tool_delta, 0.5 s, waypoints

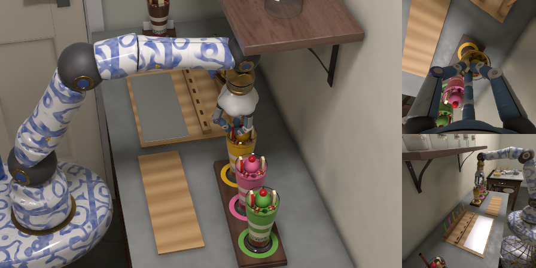R 84 1019 1164, -2 98 22, 99 -2 16, 6, tips 0 -15 147, 8 4 147, -9 4 147. Base. Camera 2053, 0 67 74, 100 0 0

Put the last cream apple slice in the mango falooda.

R501499503500494500496t500504499i499498499m500499500 B500500500
